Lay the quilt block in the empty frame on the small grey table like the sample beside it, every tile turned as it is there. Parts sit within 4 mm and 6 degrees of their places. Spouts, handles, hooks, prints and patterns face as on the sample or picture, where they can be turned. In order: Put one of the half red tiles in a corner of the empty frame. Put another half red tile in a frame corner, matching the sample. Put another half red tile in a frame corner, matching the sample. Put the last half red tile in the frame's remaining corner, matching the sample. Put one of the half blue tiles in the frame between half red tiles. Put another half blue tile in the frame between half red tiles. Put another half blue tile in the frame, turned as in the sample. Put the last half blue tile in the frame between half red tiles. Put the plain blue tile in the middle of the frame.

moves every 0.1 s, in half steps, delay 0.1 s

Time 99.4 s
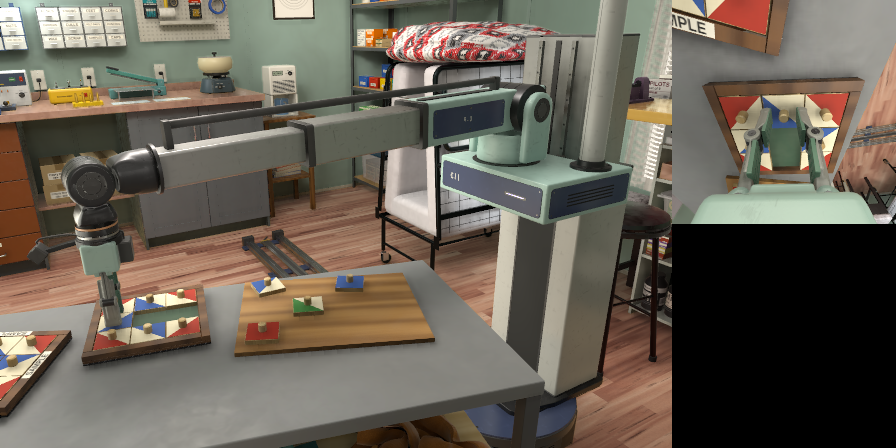C520 R404607446500600500469500595031e425550460

R513466507
R525466514500498500500
R548472527500496500500
R569480539500494500500
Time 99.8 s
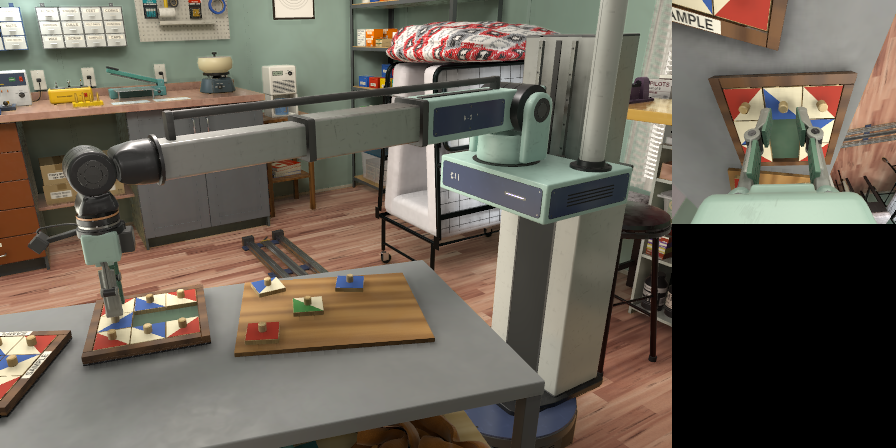C520 R407602448500600500468500595031e429544462

R597488553500494500500
R616492564500492500500
R629496571500492500500
R632498574500490500500
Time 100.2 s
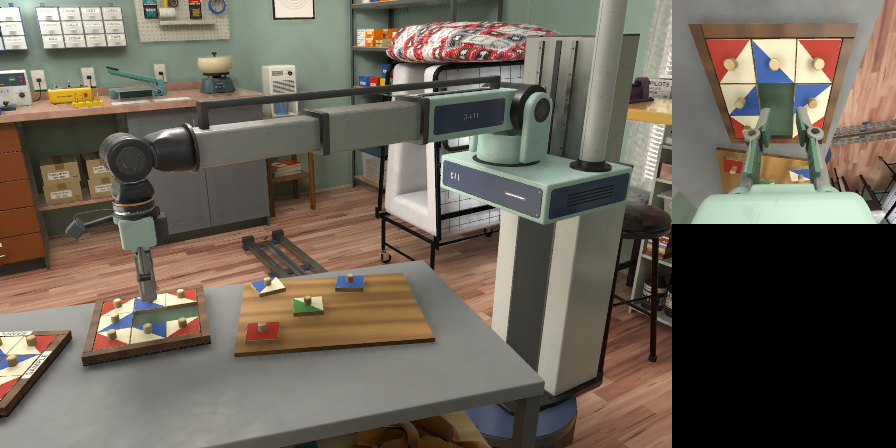C520 R420600455500600500465500594031e441543469

R635500574500490500500
R635500574500490500500
R632500574500490500500
R623500569502490499500
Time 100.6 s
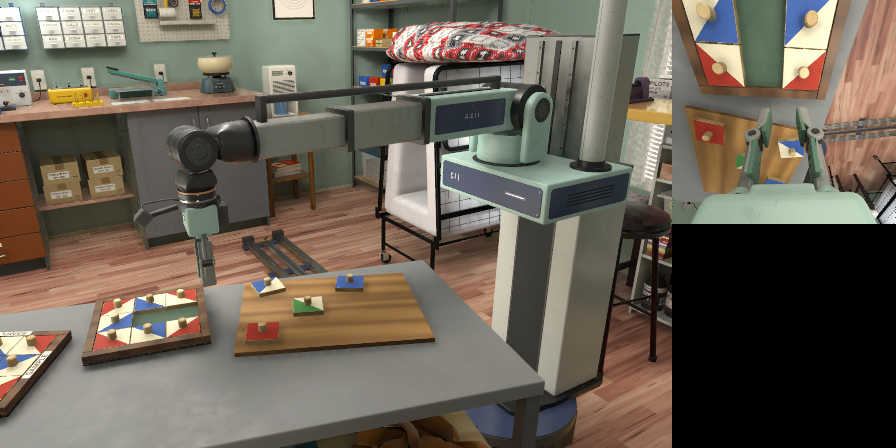C520 R443600468499600500460500592031e464543482

R602504558502492499500
R579506545
R549512529499496498500
R528512515
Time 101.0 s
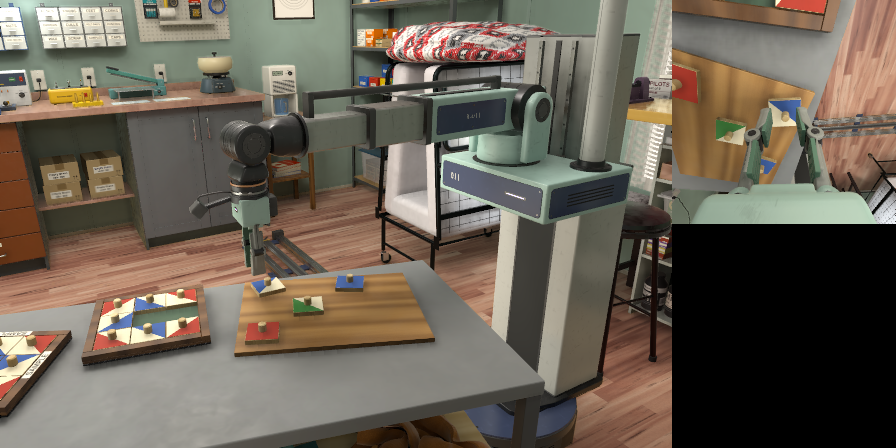C520 R461600478499600500456500590031e482543492

R510512506
R504508503
hold
R500502500
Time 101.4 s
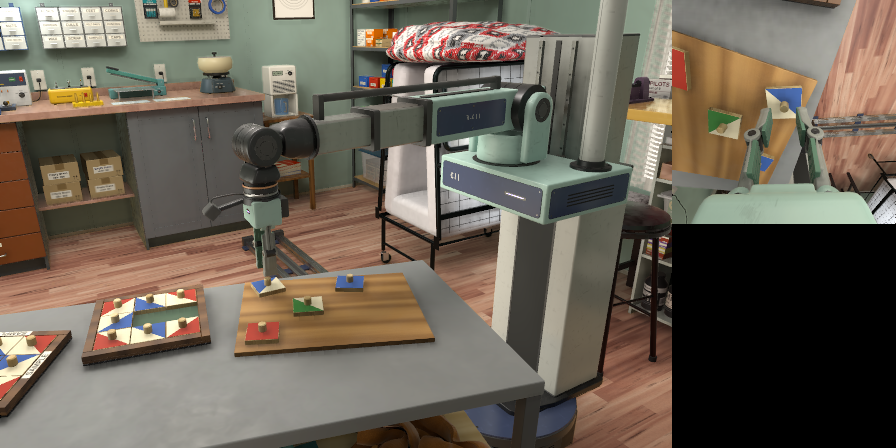C520 R465602480500600500455500589031e485545494

hold
hold
R500512500
R500524500
R500532500
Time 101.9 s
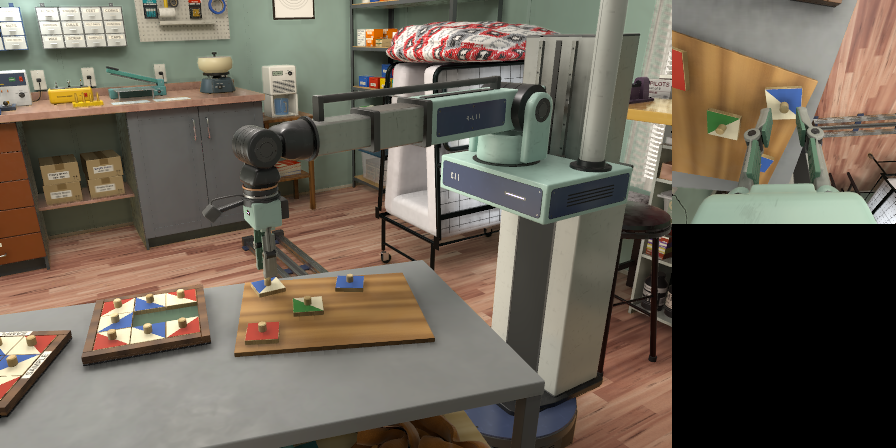C520 R465604480500600500455500589031e485547494

R500532500
R500524500
R500516500500500500469
hold
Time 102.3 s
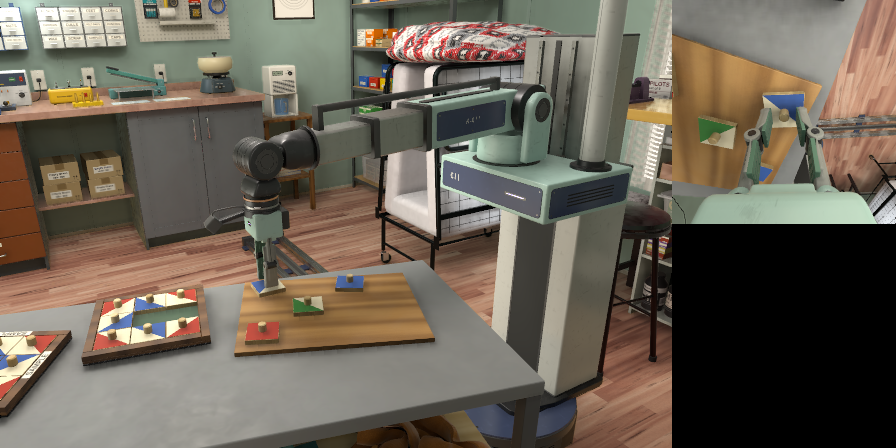C520 R465608480500600500455500589031e485550494

R500502500
hold
R500502500
hold
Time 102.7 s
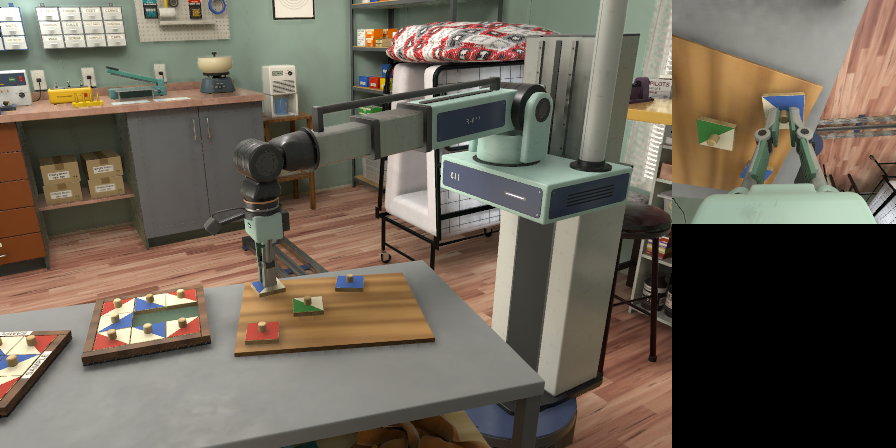C520 R465608480500600500455500589012e485551494

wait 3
R500496500
R500488500
R497476499
R496468497
R489462492500502500500
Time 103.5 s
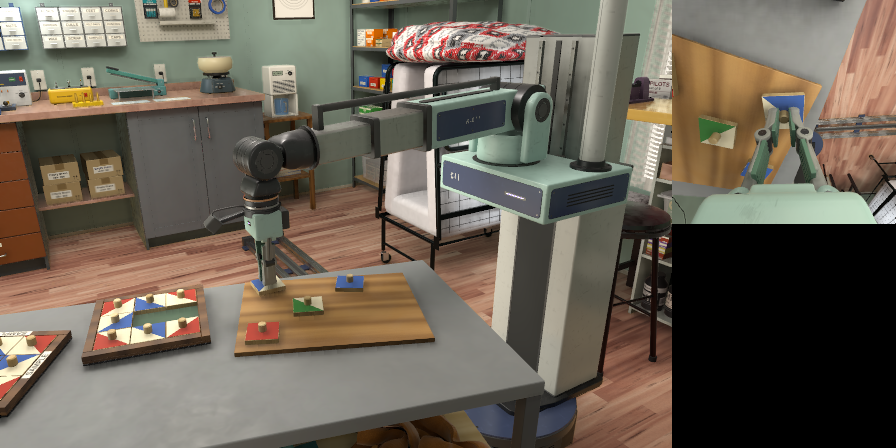C520 R465606480500600500455500589012e485548494

R478462484500504500500
R457466468500506500500
R435476452500508500500
R410486434500512500500
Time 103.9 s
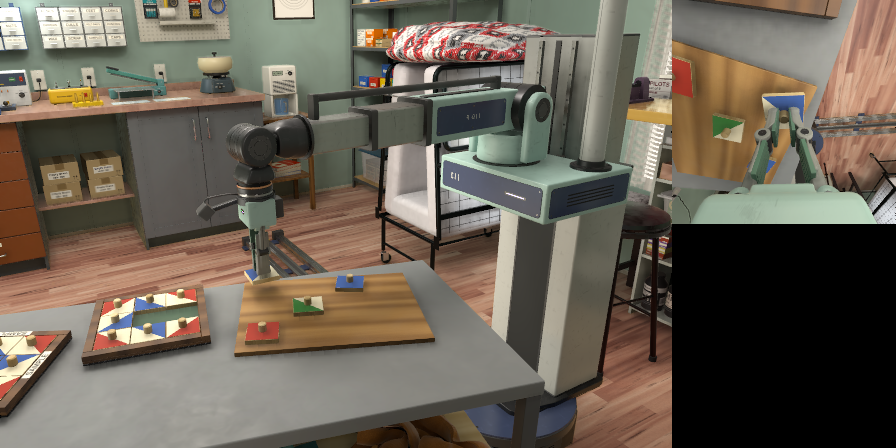C520 R460600477500600500457500590012e479543490

R394490422500514500500
R387494416501514502500
R389498420501514502500
R406504431500512500500
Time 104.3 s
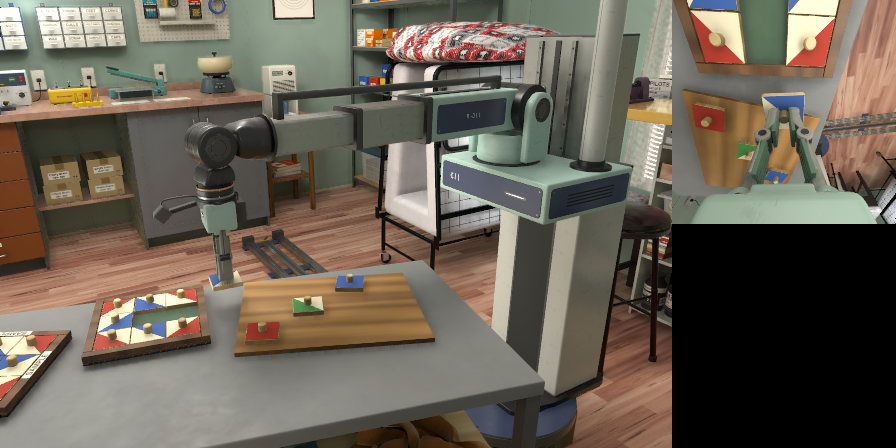C520 R443598464500600500464500593012e461542476

R425508446500510500500
R453514466
R475514482
R490514494
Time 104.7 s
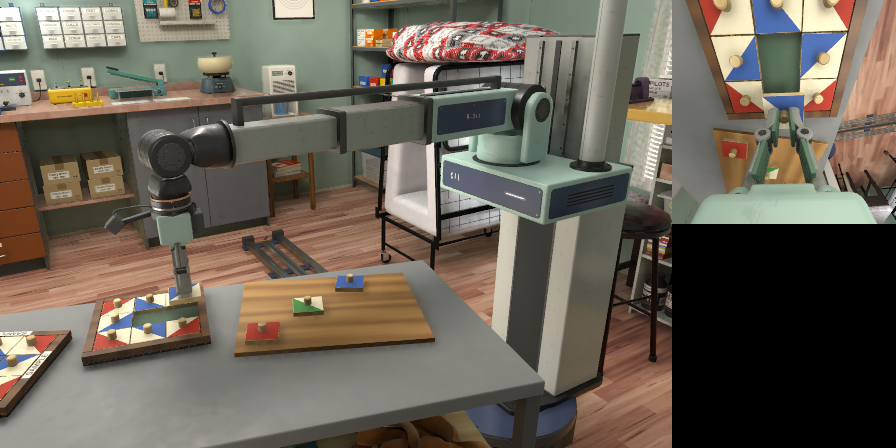C520 R431600455500600500469500595012e451544469

R496510497
hold
hold
hold
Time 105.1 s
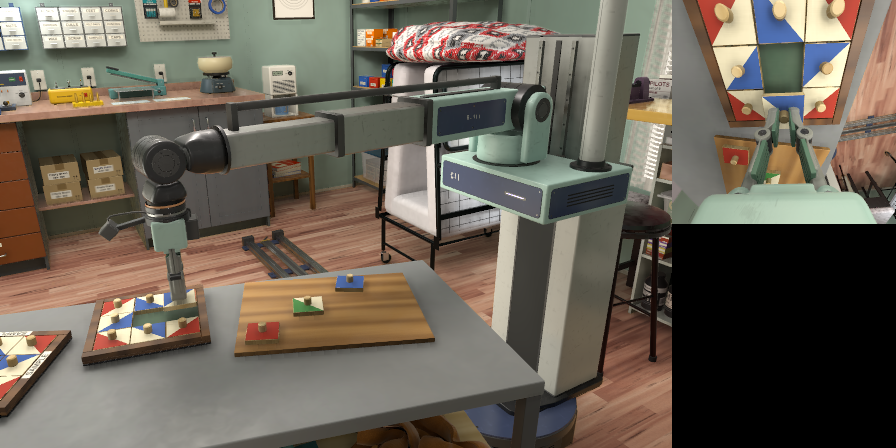C520 R430601455500600500469500595012e450545469

R500510500500502500500
R500520500
R500528500
R500528500
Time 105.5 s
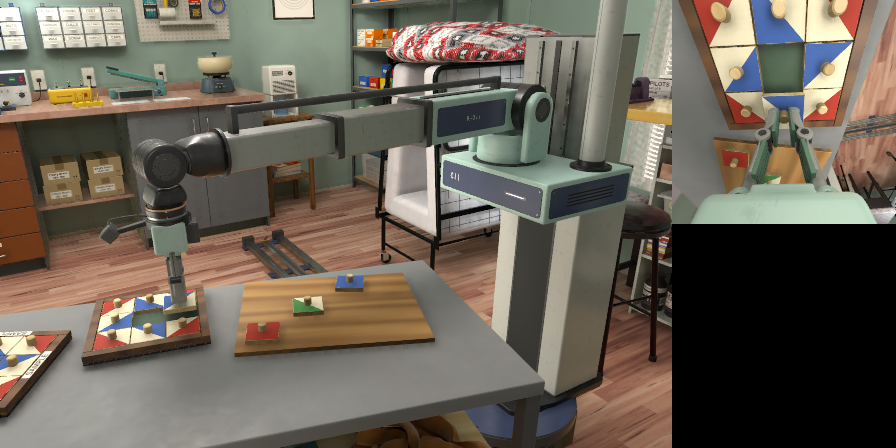C520 R430603455500600500470500595012e450546469

R500524500
R500518500
R502512499
R503508501
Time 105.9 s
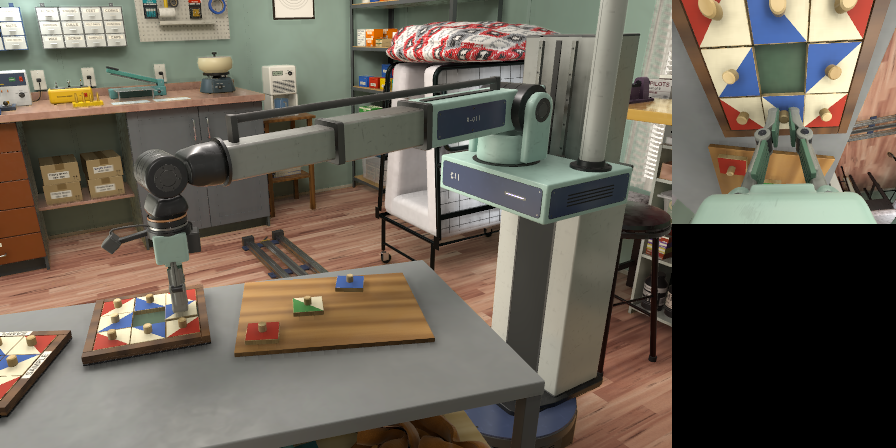C520 R430607455500600500470500595012e450550469

hold
hold
hold
R500500500500500500519
hold
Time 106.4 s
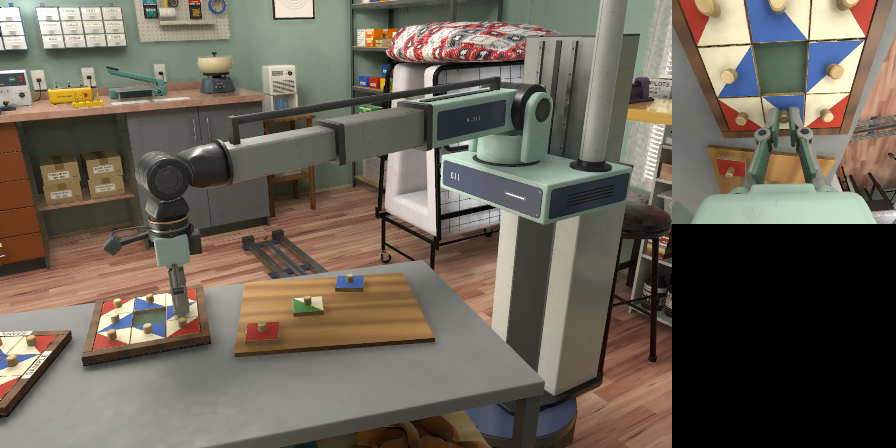C520 R430608455500600500470500595012e451550469

R500498500
R500494500
R503482501
R505472502500502500500
